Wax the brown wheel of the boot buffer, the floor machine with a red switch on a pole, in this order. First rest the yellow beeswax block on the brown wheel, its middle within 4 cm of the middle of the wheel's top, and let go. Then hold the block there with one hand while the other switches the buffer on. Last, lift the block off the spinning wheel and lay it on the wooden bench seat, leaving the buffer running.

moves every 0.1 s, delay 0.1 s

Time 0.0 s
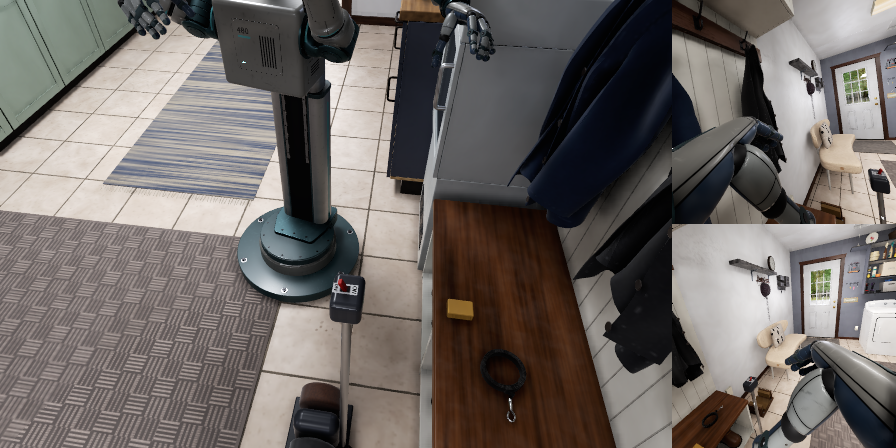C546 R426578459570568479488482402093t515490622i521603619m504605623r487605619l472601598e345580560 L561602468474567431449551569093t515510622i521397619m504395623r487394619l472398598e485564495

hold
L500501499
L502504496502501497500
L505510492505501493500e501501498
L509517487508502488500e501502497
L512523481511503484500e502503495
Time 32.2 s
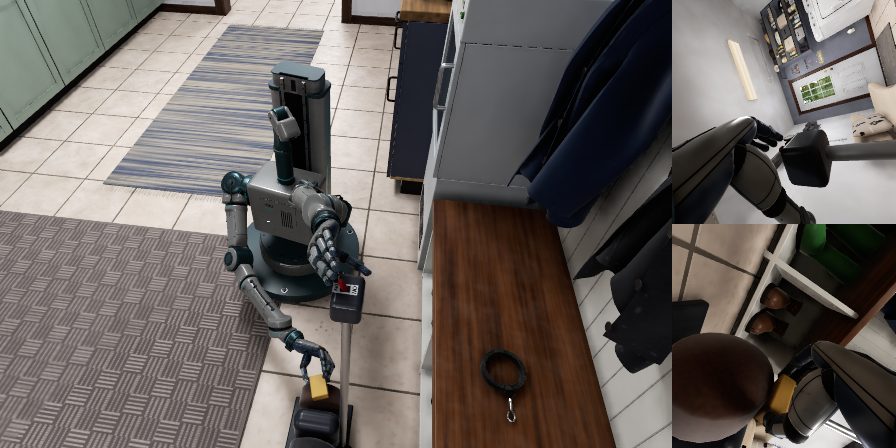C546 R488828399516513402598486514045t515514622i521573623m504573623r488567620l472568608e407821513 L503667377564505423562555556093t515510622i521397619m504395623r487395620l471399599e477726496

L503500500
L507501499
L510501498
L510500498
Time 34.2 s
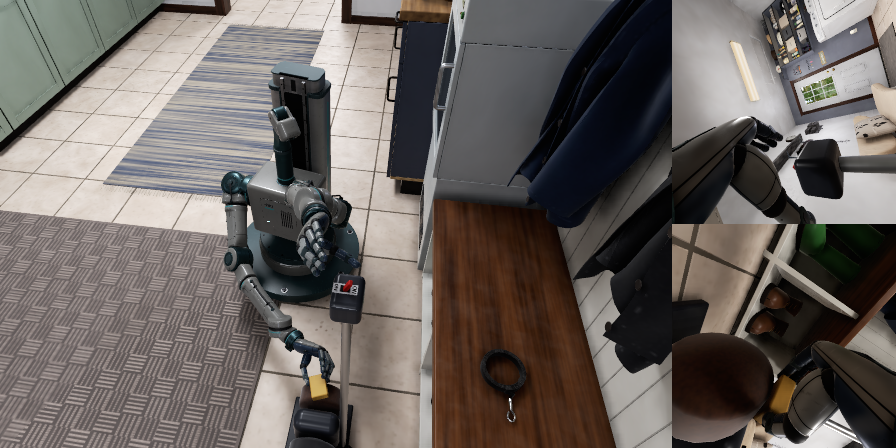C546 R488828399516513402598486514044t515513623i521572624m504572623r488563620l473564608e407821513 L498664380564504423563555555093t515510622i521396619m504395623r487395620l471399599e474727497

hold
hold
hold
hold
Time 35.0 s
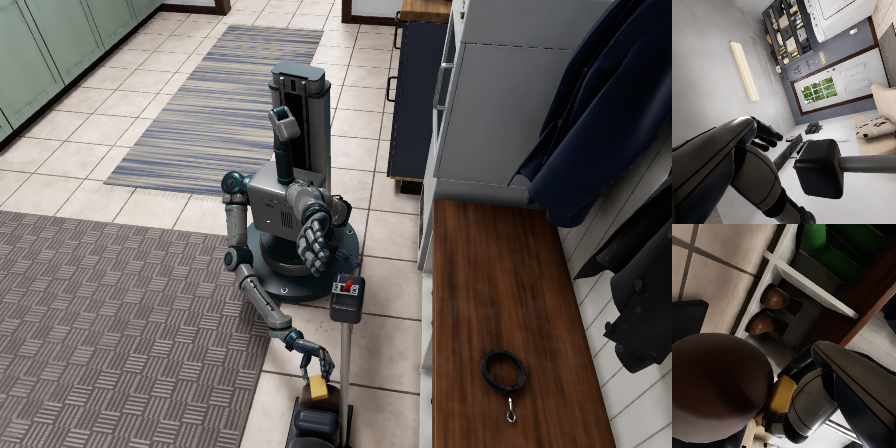C546 R488828399516513402598486514044t516513623i521572624m504572623r488563620l473564608e407821513 L498664380564504423563555555093t515510622i521396619m504395623r487395620l471399599e474727497

hold
hold
hold
hold
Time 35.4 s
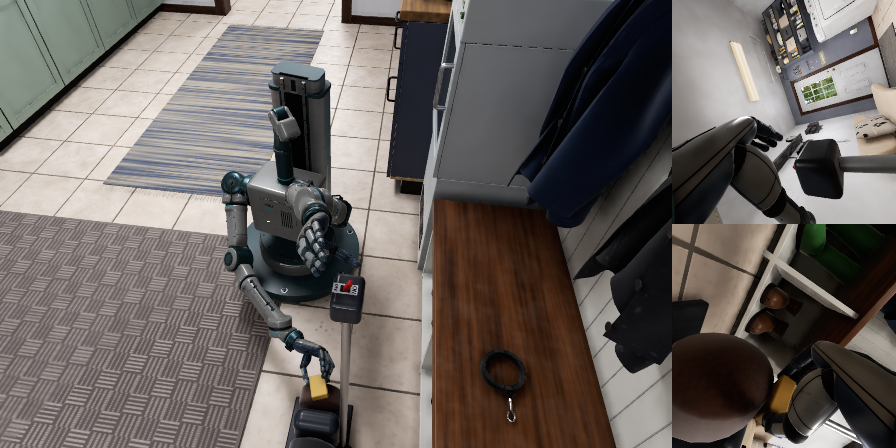C546 R488828399516513402598486514044t516513623i521572624m504572623r488563620l473564608e407821513 L498664380564504423563555555093t515510622i521396619m504395623r487395620l471399599e474727497

Rt500524493m501490497
hold
hold
hold
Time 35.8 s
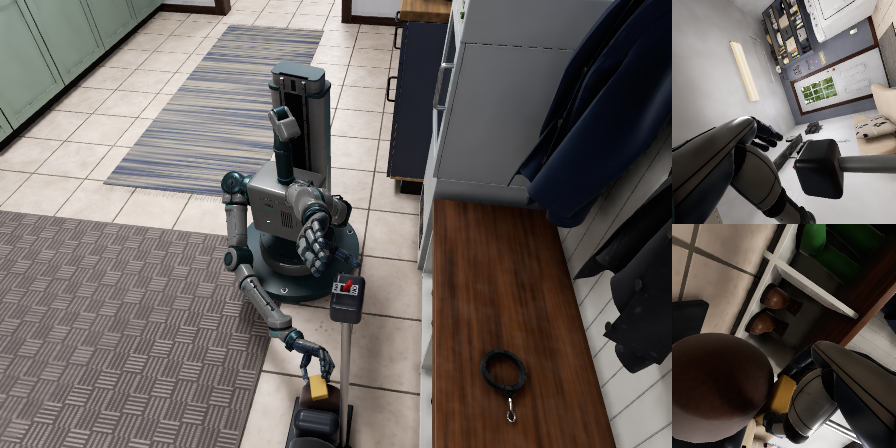C546 R488828399516513402598486514044t515513623i521572624m504573624r488563620l473564608e407821513 L498664380564504423563555555093t515510622i521396619m504395623r487395620l471399599e474727497

hold
R501494501 L499503499504501500500t500489500i500510503m500511500r500511500l501507504
R501488503 L498506498507502499500t500494501i500503501m500502500r500506500l501504502
R500482504e479480488 L498507499508504499500t500497500i500503501m500503500r500502499
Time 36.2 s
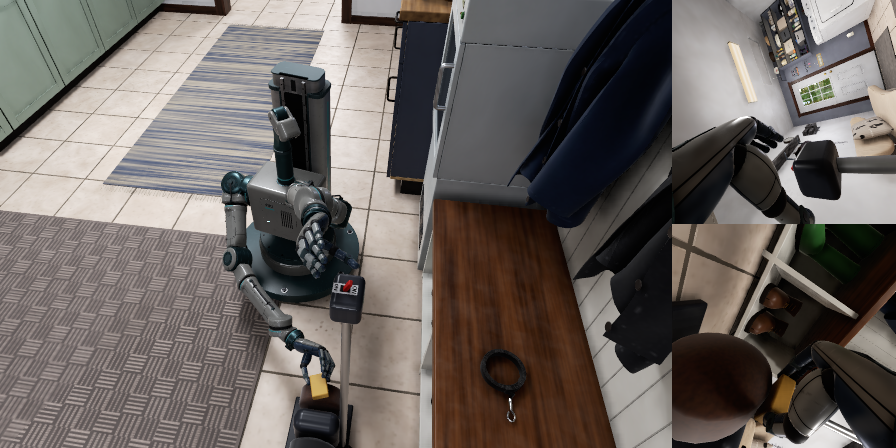C546 R488826400516513402598486514044t515514623i521573624m504573624r488563620l473564608e407820513 L498665379563507423563553556089t515505623i521401621m504400623r488401621l472402600e474727497

R501480505500499500500e480478489 L498508500508504499500t500497499i500504501m500504500r500502499l500503501
R503476507e490492496 L498510501509504499500t500498499m500505500r500504500
R504468509499499500500t502523494i499481496m500488497e501508504 L497516500511506499500t500497500m500505500
R504457509497499500500e505510505 L497520502514507498500t500495501i500502501m500501500r500502500
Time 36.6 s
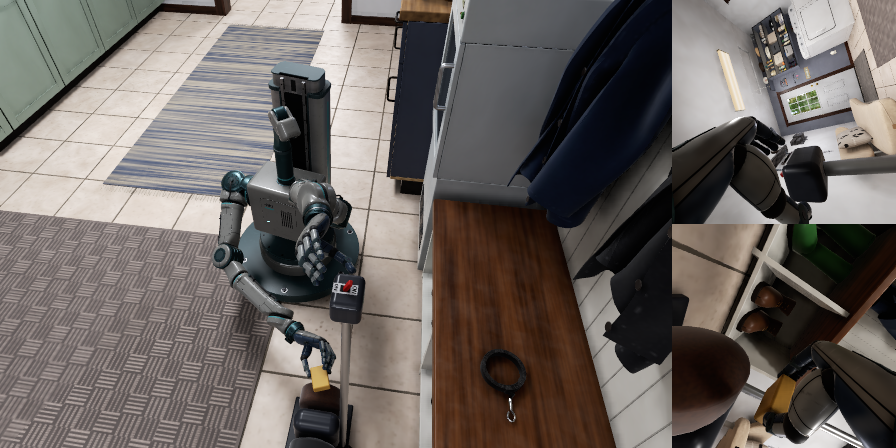C546 R489817402517513402598487515044t515514623i521573624m504573624r488563620l473564608e399814509 L496670379558516420568544559082t515502622i521406622m504404623r488404620l472406602e477725497

R504451509495498501500 L496523505516508499500t500485501i500506501m500504500
R505453509494498501500 L496526507516508499500t500497500i500502500m500501500
R507452509493498501500 L497529509516508499500t500491500i500505501m500504500
R507452509493497501500 L497531511516508500500t500507499i500496499m500499500l500502501
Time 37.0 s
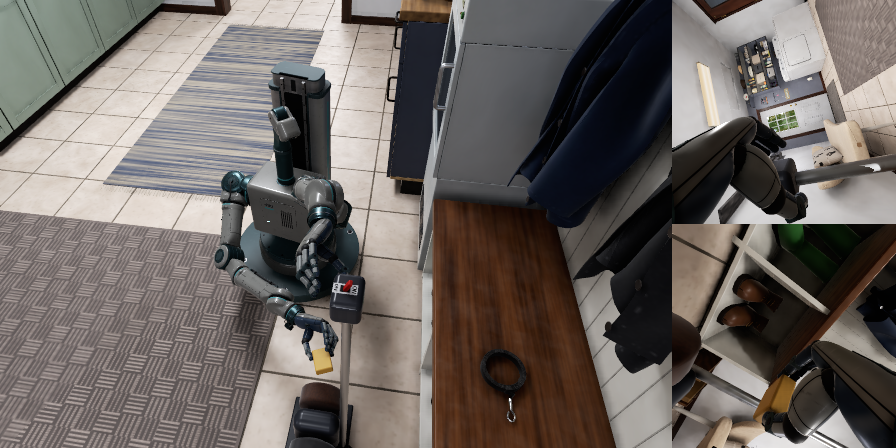C546 R491796406519506402598489519044t516513623i521572623m504573624r488563620l473564608e400815509 L494681381549532419576528558070t515493623i521410622m504407623r488405620l472406602e479724498

R507452509493497501500 L497533513516508501500
R507453508493497501500 L499533515516508500500
R508451509493497501500e493468490 L501536517516508500500
R507452509493497501500e494467491 L502537519516508501500
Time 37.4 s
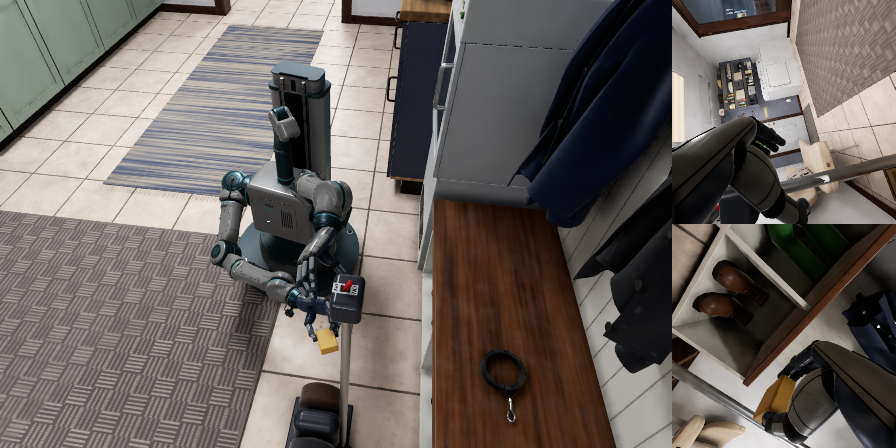C546 R494775410524496403597493524044t516513623i521572623m504573624r488563620l473564608e399806506 L493696387540550423583514553077t515498622i521406622m504406623r488405620l472408603e478722502

R506453509493497501500e498471493 L503537522516509502500
R506454508493498501500e500471495 L505538525516509502500e503493514
R506461507494498501500e501473496 L507537527515509502500
R505466506495498501500e498472498 L508536529515509502500
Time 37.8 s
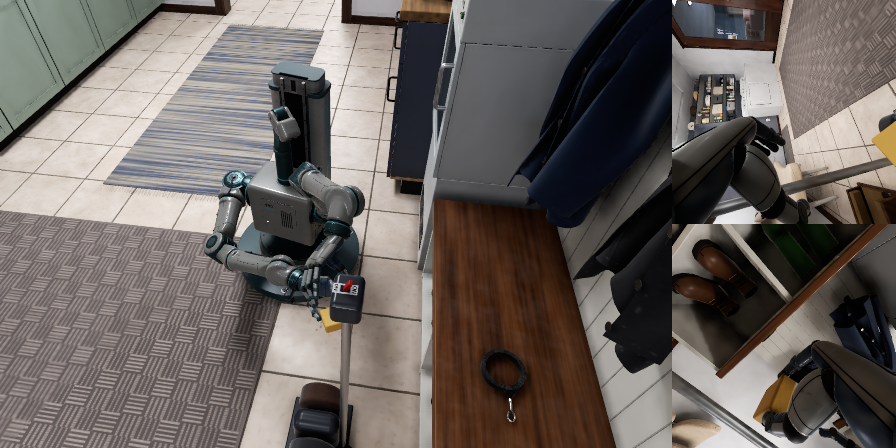C546 R497755414527487405596497528044t516513623i521572623m504573624r488563620l473564608e398792502 L494713398529567432590505544078t515499622i521406622m504406623r488405620l472408603e477719508

R504476504497499500500t499523493e496474499 L509532526513508502500
R502484503498499500500e497483500 L508525522510506501500
R501492501e500492500 L508517516508504501500
Re500498500 L505511512505503501500
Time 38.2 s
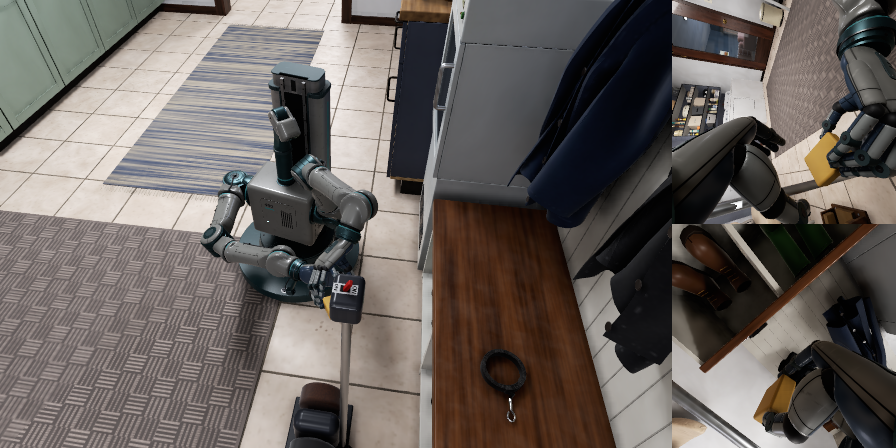C546 R499745415529483406595499530044t515514623i521573623m504573624r488563620l473564608e397782502 L498726409521578441594500534078t515499622i521406622m504406623r488405620l472408603e478717514

R500500500 L504506506503501501500
hold
hold
L500500500
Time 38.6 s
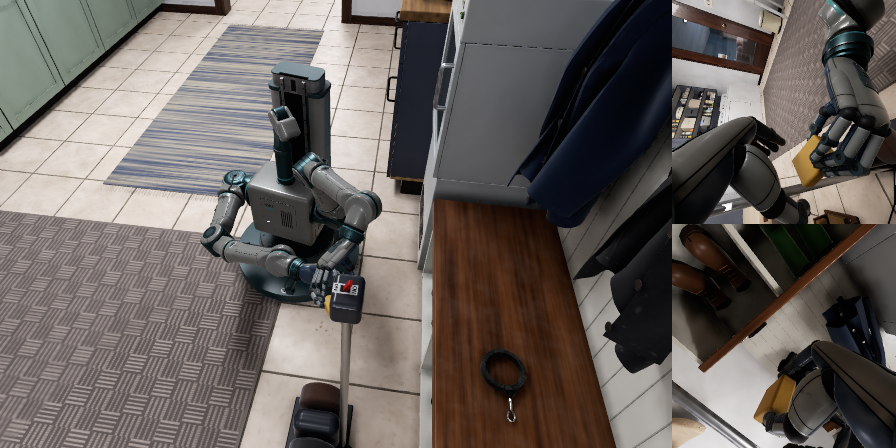C546 R499745415529483406595499530044t515514623i521573623m504573624r488563620l473564608e397782502 L499728411519580443595500532078t515499622i521406622m504406623r488405620l472408603e479715515

hold
hold
hold
hold
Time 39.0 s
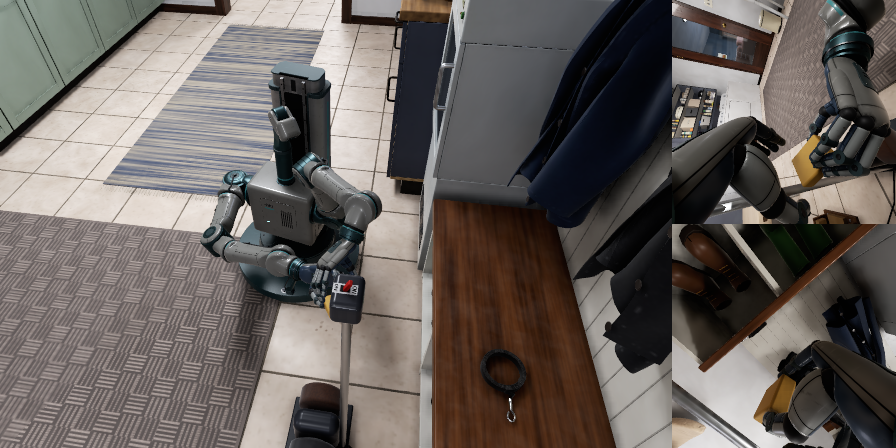C546 R499745415529483406595499530044t515514623i521573623m504573624r488563620l473564608e397782502 L499728411519580443595500532078t515499622i521406622m504406623r488405620l472408603e479716515

hold
hold
hold
hold
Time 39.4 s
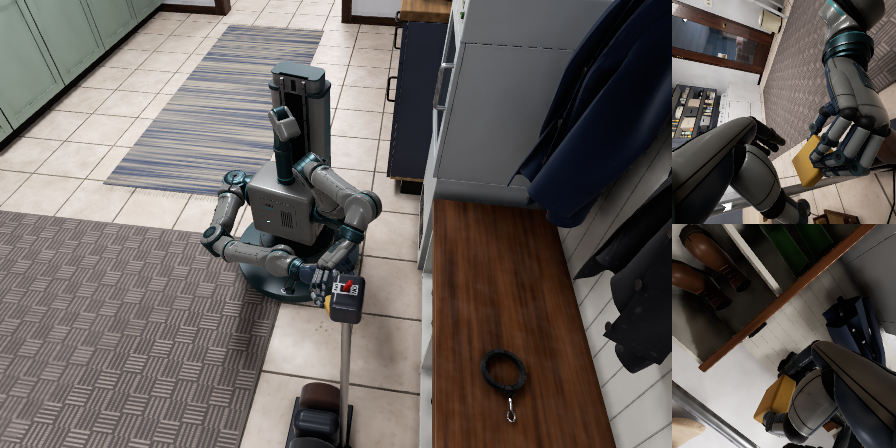C546 R499745415529483406595499530044t515514623i521573623m504573624r488563620l473564608e397782502 L499728411519580443595500532078t515499622i521406622m504406623r488405620l472408603e479716515

hold
hold
hold
hold
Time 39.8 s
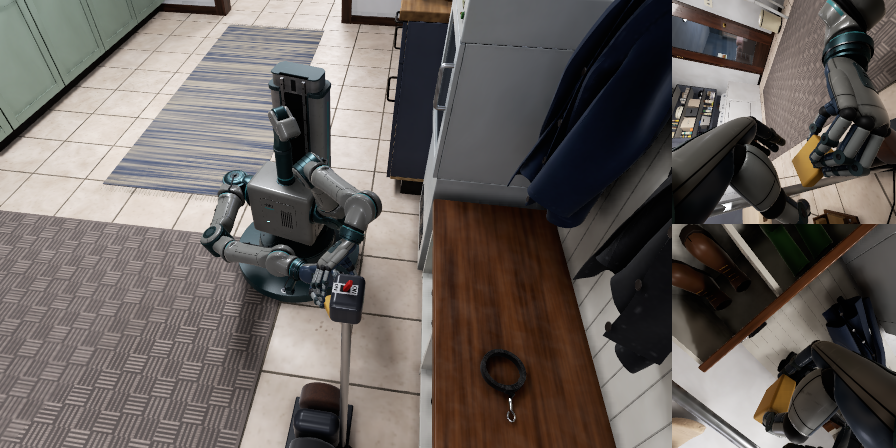C546 R499745415529483406595499530044t515514623i521573623m504573624r488563620l473564608e397782502 L499728411519580443595500532078t515499622i521406622m504406623r488405620l472408603e479716515

hold
hold
hold
hold
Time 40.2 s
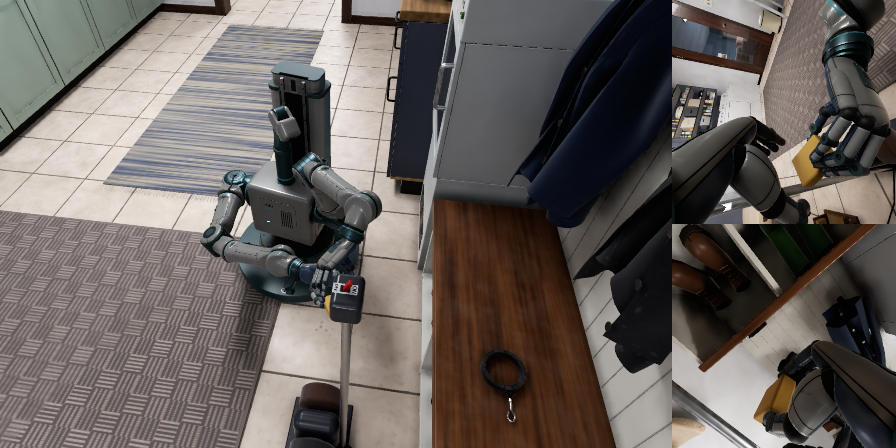C546 R499745415529483406595499530044t515514623i521573623m504573624r488563620l473564608e397782502 L499728411519580443595500532078t515499622i521406622m504406623r488405620l472408603e479716515

hold
hold
hold
hold
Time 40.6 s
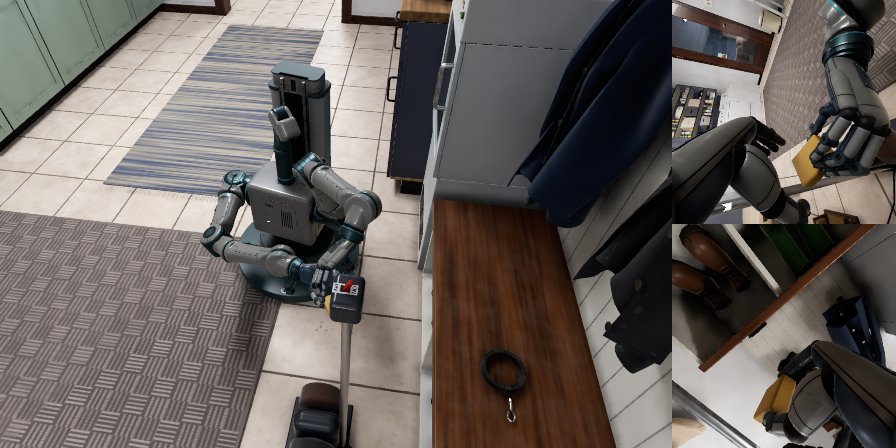C546 R499745415529483406595499530044t515514623i521573623m504573624r488563620l473564608e397782502 L499728411519580443595500532078t515499622i521406622m504406623r488405620l472408603e479716515

hold
hold
hold
hold
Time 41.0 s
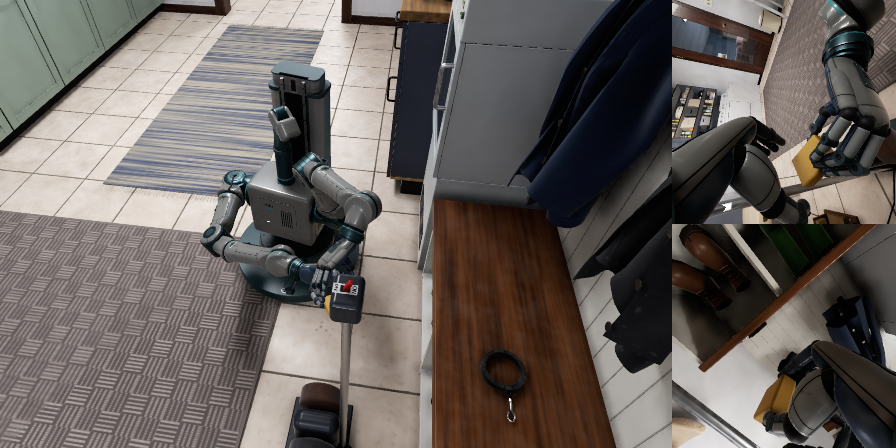C546 R499745415529483406595499530044t515514623i521573623m504573624r488563620l473564608e397782502 L499728411519580443595500532078t515499622i521406622m504406623r488405620l472408603e479716515

hold
hold
hold
hold
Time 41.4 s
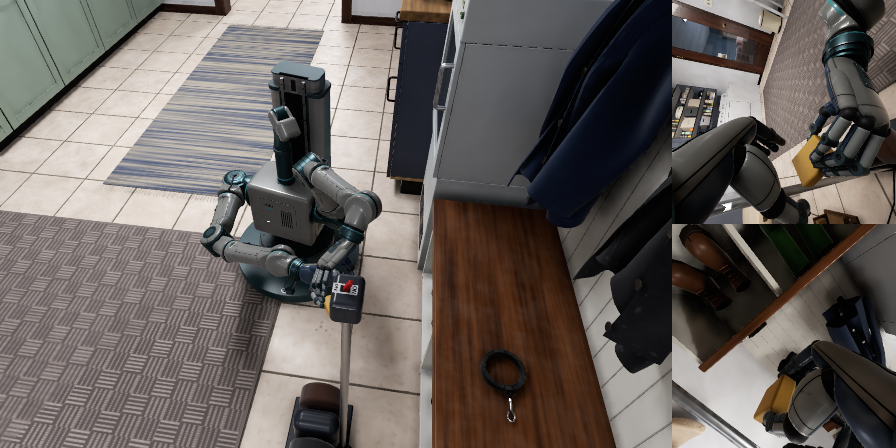C546 R499745415529483406595499530044t515514623i521573623m504573624r488563620l473564608e397782502 L499728411519580443595500532078t515499622i521406622m504406623r488405620l472408603e479716515

hold
hold
hold
hold
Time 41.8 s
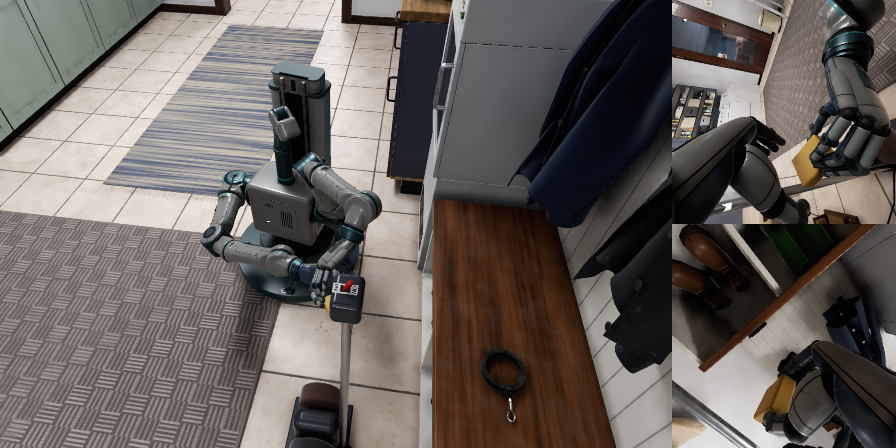C546 R499745415529483406595499530044t515514623i521573623m504573624r488563620l473564608e397782502 L499728411519580443595500532078t515499622i521406622m504406623r488405620l472408603e479716515

hold
hold
hold
hold
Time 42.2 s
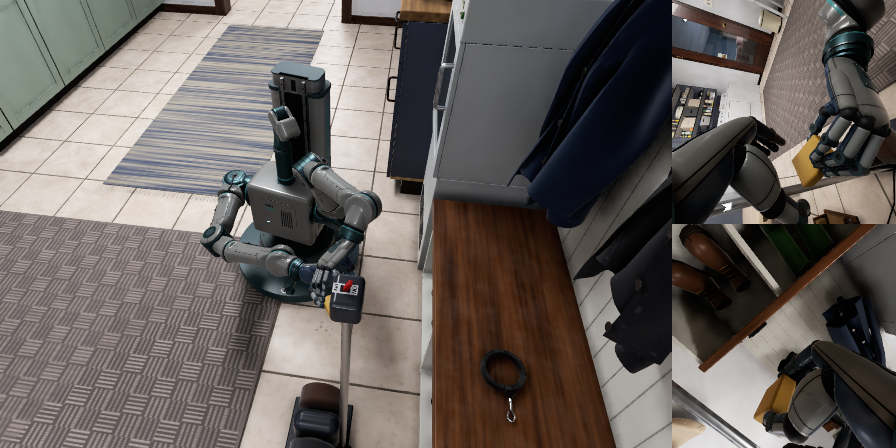C546 R499745415529483406595499530044t515514623i521573623m504573624r488563620l473564608e397782502 L499728411519580443595500532078t515499622i521406622m504406623r488405620l472408603e479716515

hold
hold
hold
hold
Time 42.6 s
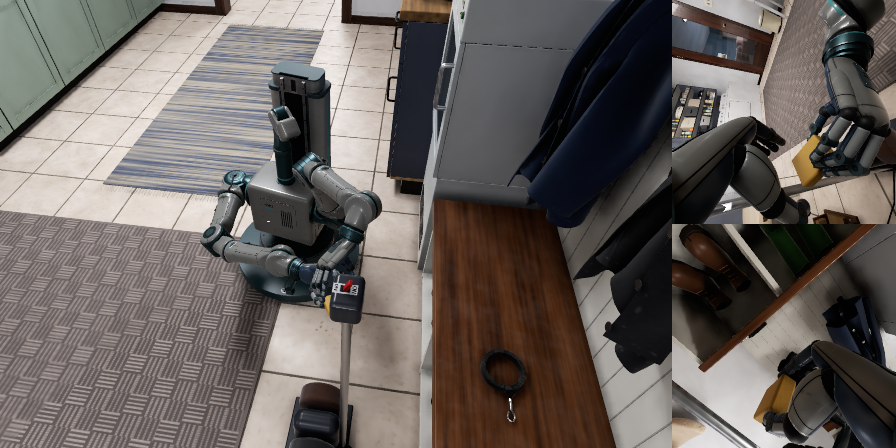C546 R499745415529483406595499530044t515514623i521573623m504573624r488563620l473564608e397782502 L499728411519580443595500532078t515499622i521406622m504406623r488405620l472408603e479716515

hold
hold
hold
hold
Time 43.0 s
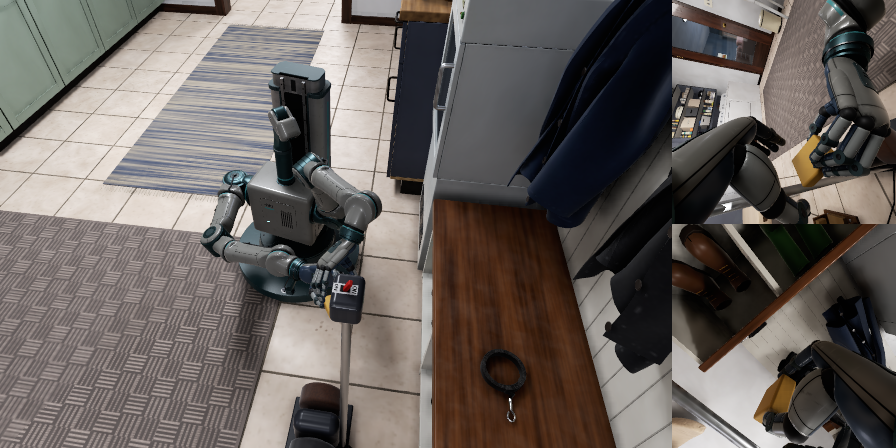C546 R499745415529483406595499530044t515514623i521573623m504573624r488563620l473564608e397782502 L499728411519580443595500532078t515499622i521406622m504406623r488405620l472408603e479716515

hold
hold
hold
hold
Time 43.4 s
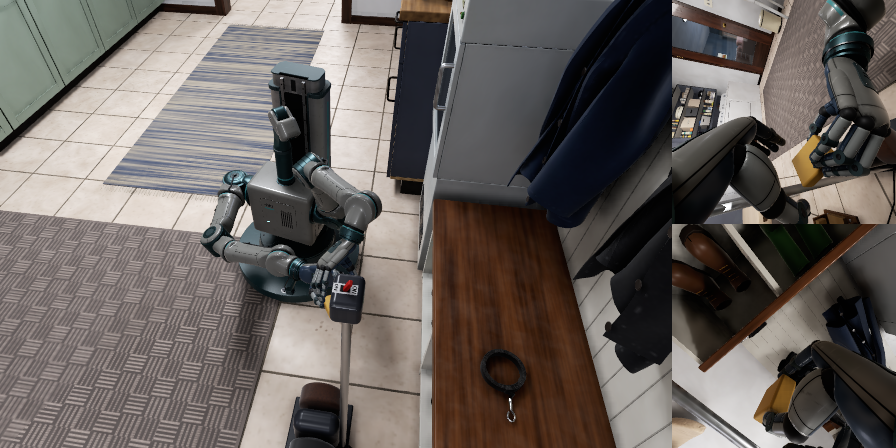C546 R499745415529483406595499530044t515514623i521573623m504573624r488563620l473564608e397782502 L499728411519580443595500532078t515499622i521406622m504406623r488405620l472408603e479716515

hold
hold
hold
hold
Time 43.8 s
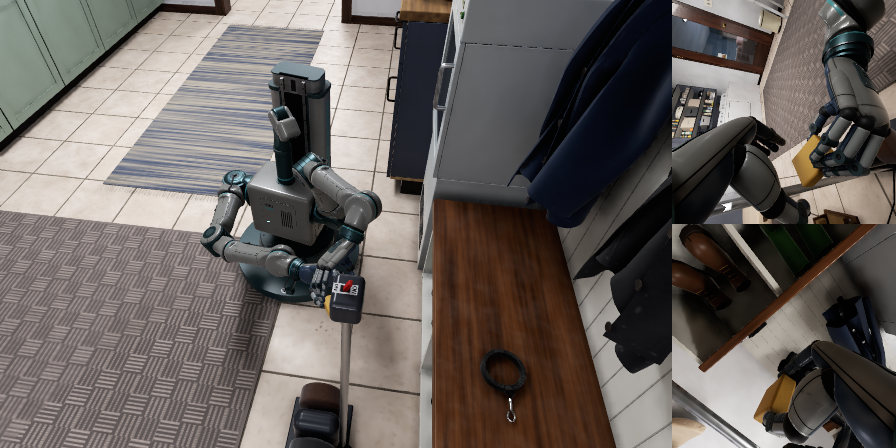C546 R499745415529483406595499530044t515514623i521573623m504573624r488563620l473564608e397782502 L499728411519580443595500532078t515499622i521406622m504406623r488405620l472408603e479716515

hold
hold
hold
hold
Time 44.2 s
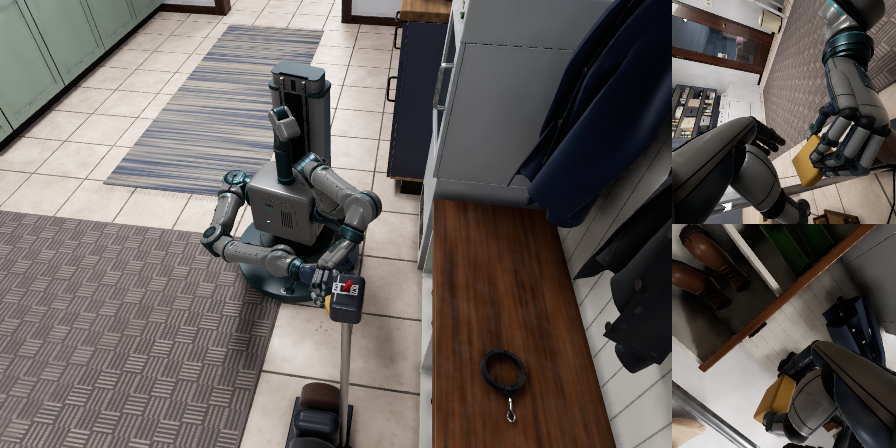C546 R499745415529483406595499530044t515514623i521573623m504573624r488563620l473564608e397782502 L499728411519580443595500532078t515499622i521406622m504406623r488405620l472408603e479716515

hold
hold
hold
hold
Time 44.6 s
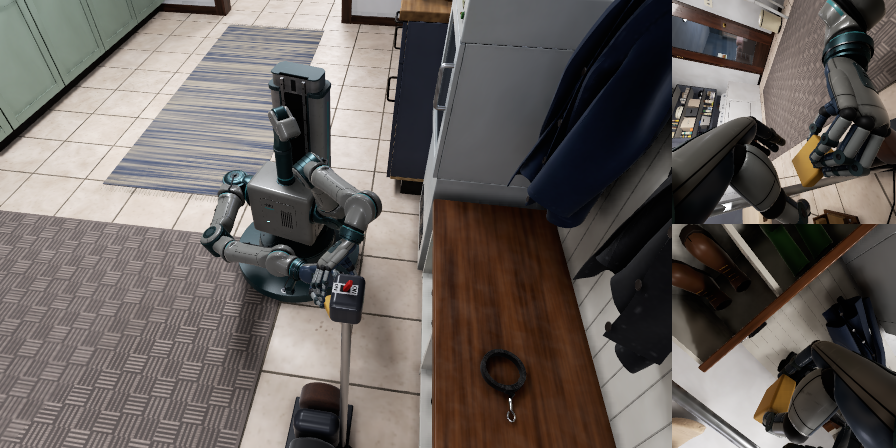C546 R499745415529483406595499530044t515514623i521573623m504573624r488563620l473564608e397782502 L499728411519580443595500532078t515499622i521406622m504406623r488405620l472408603e479716515

hold
hold
hold
hold
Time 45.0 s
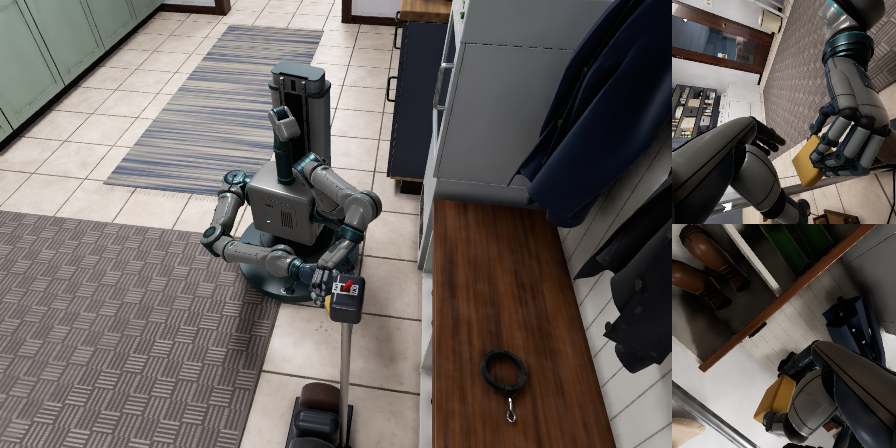C546 R499745415529483406595499530044t515514623i521573623m504573624r488563620l473564608e397782502 L499728411519580443595500532078t515499622i521406622m504406623r488405620l472408603e479716515

hold
hold
hold
hold
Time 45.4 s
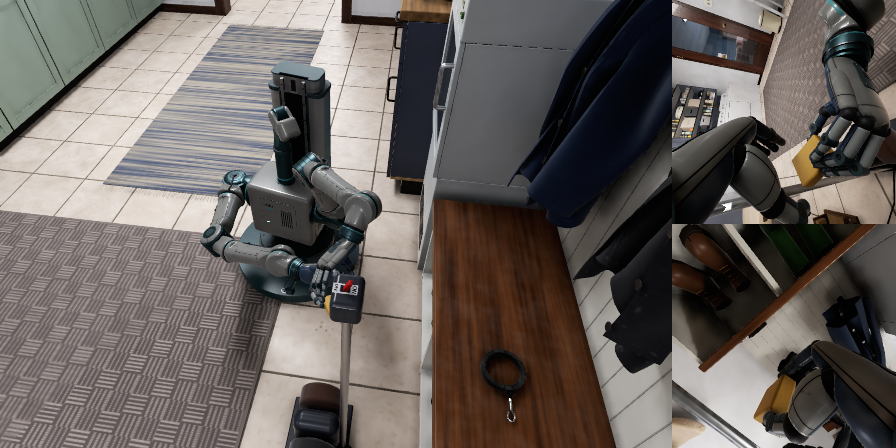C546 R499745415529483406595499530044t515514623i521573623m504573624r488563620l473564608e397782502 L499728411519580443595500532078t515499622i521406622m504406623r488405620l472408603e479716515

hold
hold
hold
hold
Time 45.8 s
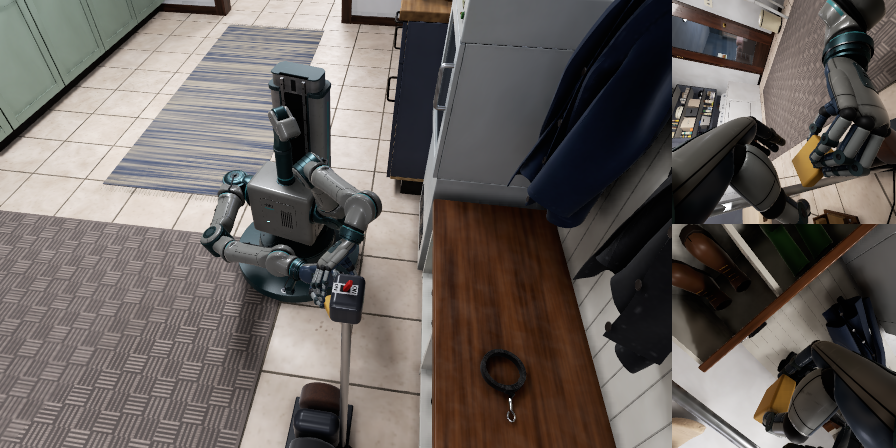C546 R499745415529483406595499530044t515514623i521573623m504573624r488563620l473564608e397782502 L499728411519580443595500532078t515499622i521406622m504406623r488405620l472408603e479716515

hold
hold
hold
hold
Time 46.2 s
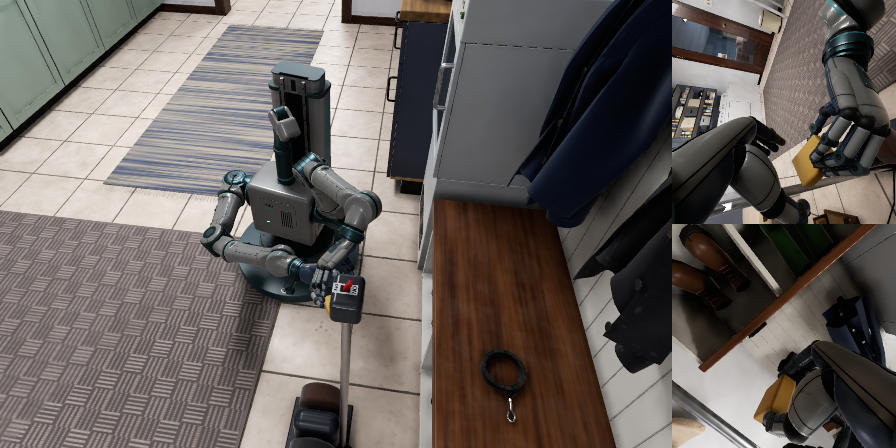C546 R499745415529483406595499530044t515514623i521573623m504573624r488563620l473564608e397782502 L499728411519580443595500532078t515499622i521406622m504406623r488405620l472408603e479716515

hold
hold
hold
hold
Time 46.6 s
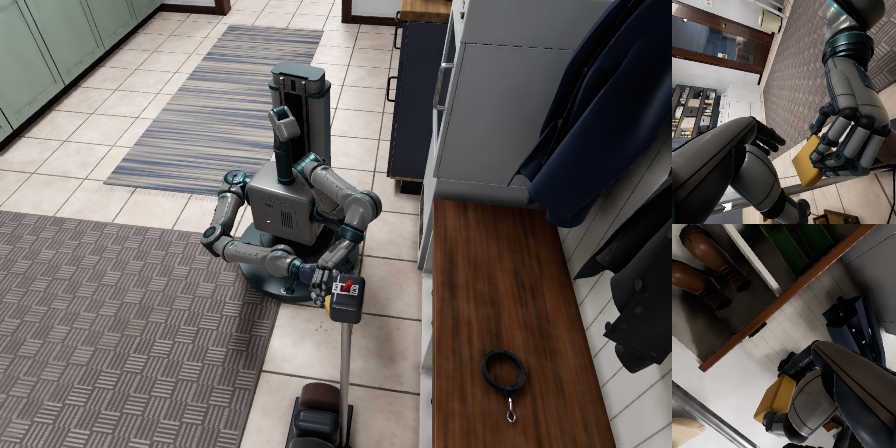C546 R499745415529483406595499530044t515514623i521573623m504573624r488563620l473564608e397782502 L499728411519580443595500532078t515499622i521406622m504406623r488405620l472408603e479716515

hold
hold
hold
hold
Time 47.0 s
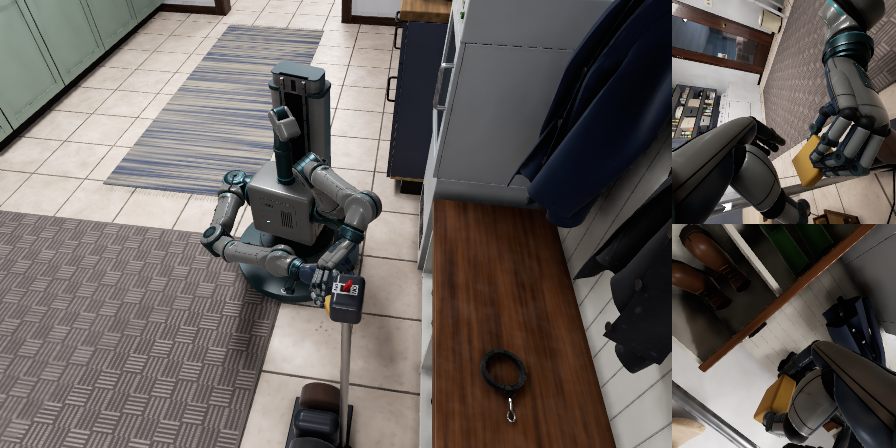C546 R499745415529483406595499530044t515514623i521573623m504573624r488563620l473564608e397782502 L499728411519580443595500532078t515499622i521406622m504406623r488405620l472408603e479716515

hold
hold
hold
hold
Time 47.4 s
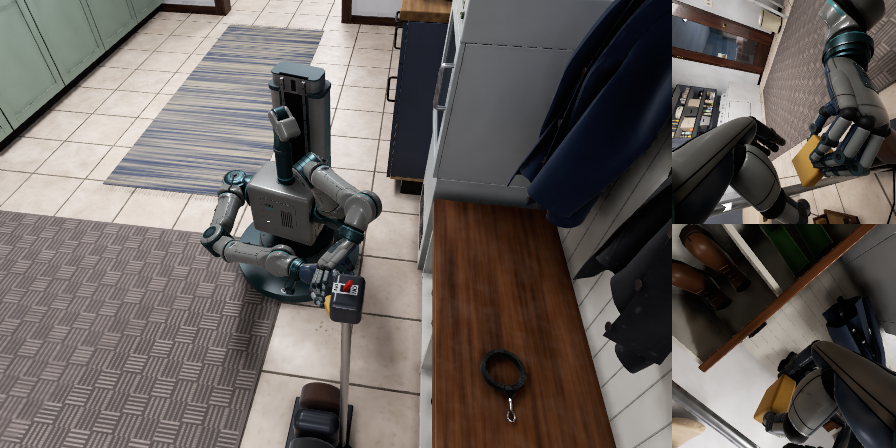C546 R499745415529483406595499530044t515514623i521573623m504573624r488563620l473564608e397782502 L499728411519580443595500532078t515499622i521406622m504406623r488405620l472408603e479716515

hold
hold
hold
hold
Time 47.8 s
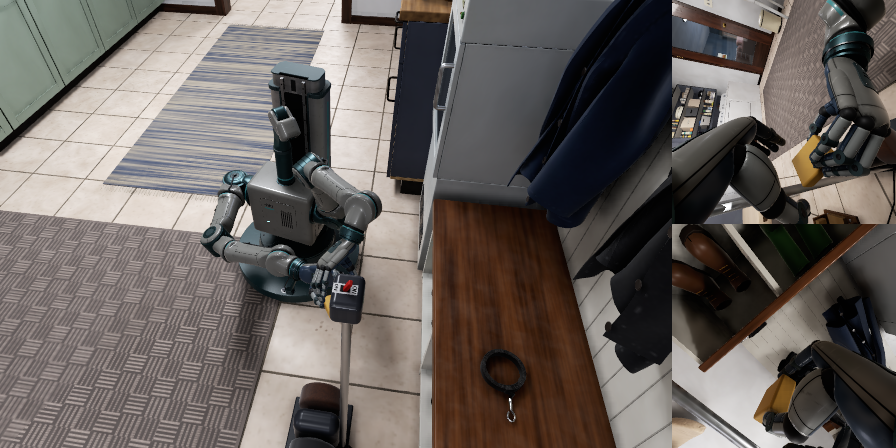C546 R499745415529483406595499530044t515514623i521573623m504573624r488563620l473564608e397782502 L499728411519580443595500532078t515499622i521406622m504406623r488405620l472408603e479716515

hold
hold
hold
hold
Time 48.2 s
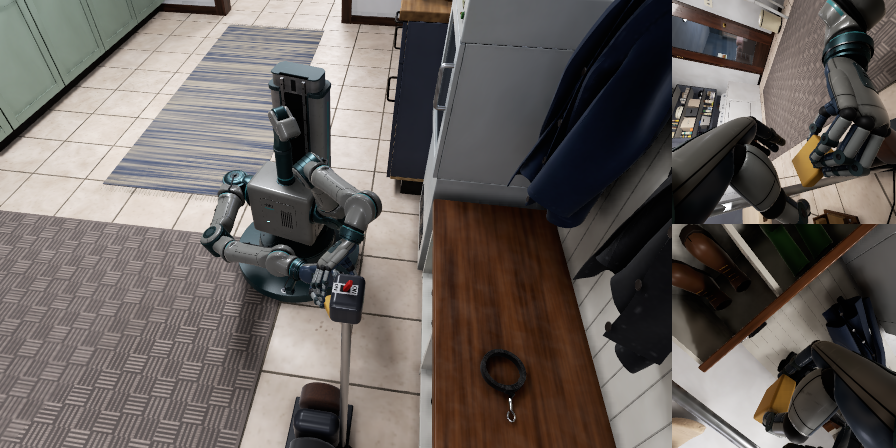C546 R499745415529483406595499530044t515514623i521573623m504573624r488563620l473564608e397782502 L499728411519580443595500532078t515499622i521406622m504406623r488405620l472408603e479716515

hold
hold
hold
hold
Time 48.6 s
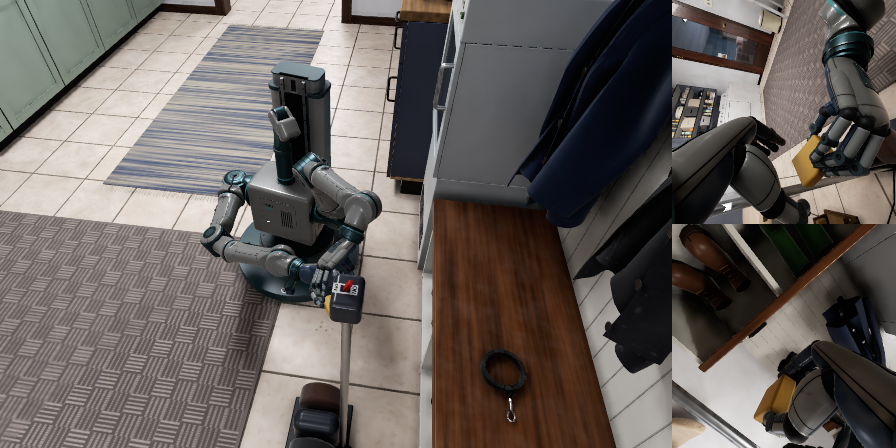C546 R499745415529483406595499530044t515514623i521573623m504573624r488563620l473564608e397782502 L499728411519580443595500532078t515499622i521406622m504406623r488405620l472408603e479716515

hold
L500501500t500499500i500501500m500501500r500501500l500496498
L499505498501500500500t500496500i500502500l500499500
L498510495502500500500t500499500i500499500m501500500l500499500
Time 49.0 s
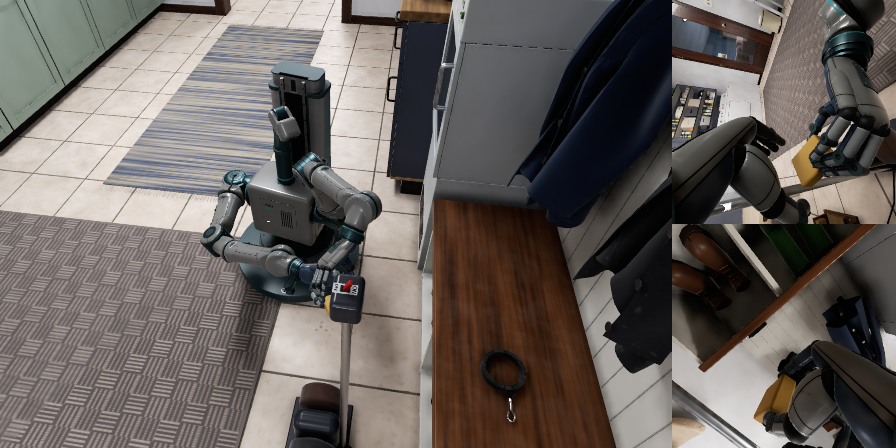C546 R499745415529483406595499530044t515514623i521573623m504573624r488563620l473564608e397782502 L499729411519580443595500532077t515498622i521407622m504406623r488406620l472406602e479716515

L499515493502500501500i501500500m500501500
L499517492502500501500i500500501m500501500
L500515493m499500500
L501513495t500495500i500511501m500505500r500505500l500504502
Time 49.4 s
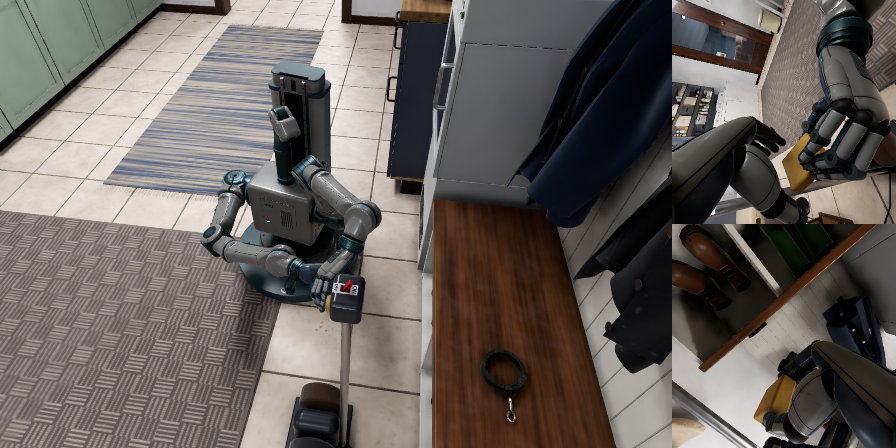C546 R499745415529483406595499530044t515514623i521573623m504573624r488563620l473564608e397782502 L498735408519582446595500532075t515497622i521407622m504407623r488406620l472406602e479716513

L501510497i500504501
L500506498i500505501m500505500l500504502
L500503499t500497500i500505500m500505500r500505500l500504501
Li500504500m500505500l500504501
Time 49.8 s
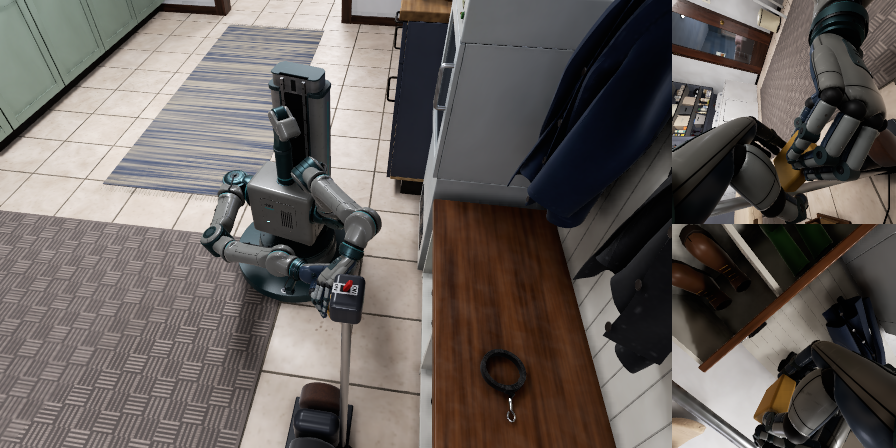C546 R499745415529483406595499530044t515514623i521573623m504573624r488563620l473564608e397782502 L498739407519582446595500532065t515493622i521413623m504412623r488411620l472411604e479717512

L500500500t500498500m500505500r500505500l500503501
Lt500497500i500503500m500505500r500505500l500499500
Lt500497500i500504500m500505500r500505500l500500501
Lt500496500i500504500m500505500r500505500l500503501
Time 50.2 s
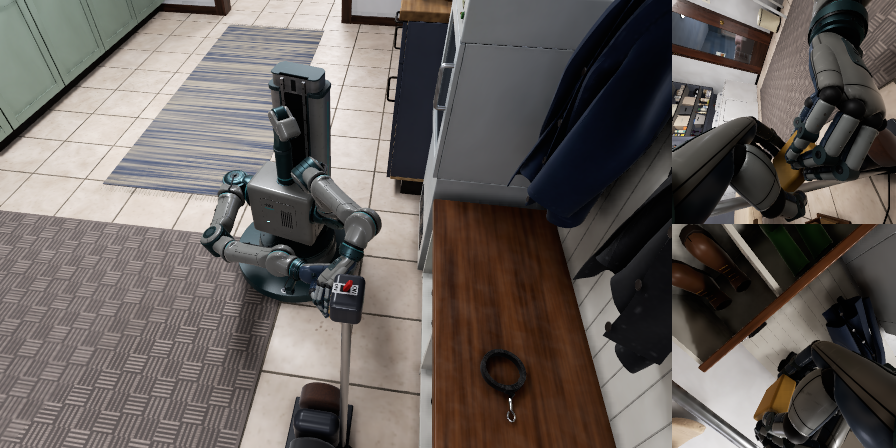C546 R499745415529483406595499530044t515514623i521573623m504573624r488563620l473564608e397782502 L498739407519582446595500532056t515490622i521418623m504418623r488417620l472413605e479717512

Lt500496500i500499500m500501500r500505500l500504501
Lt500496500r500505500l500504501
Lt500497500m500499500r500505500l500504501
Lt500497500r500505500l500502501
